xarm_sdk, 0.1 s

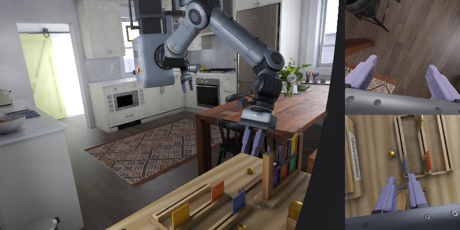R 118 -765 208, -40 -17 -90, -41 91 1, 24. L 347 388 219, 10 -10 -99, -79 -61 -2, 94. Base. Camera -281 -1336 520, 26 93 -26, 95 -29 -8
right.set_servo_cartesian([118.3, -765.3, 208.0, 179.5, -25.6, -155.7])
right.set_gripper_position(215)
left.set_servo_cartesian([346.9, 387.9, 219.2, -178.9, -7.8, -52.3])
left.set_gripper_position(850)
base.move(0.0, 0.0, 0.0)

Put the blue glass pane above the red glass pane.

right.set_servo_cartesian([89.7, -774.9, 167.9, 180.0, -24.3, -155.9])
left.set_servo_cartesian([347.1, 388.1, 219.4, -178.9, -7.7, -52.3])
base.move(-0.1, -0.2, 0.0)
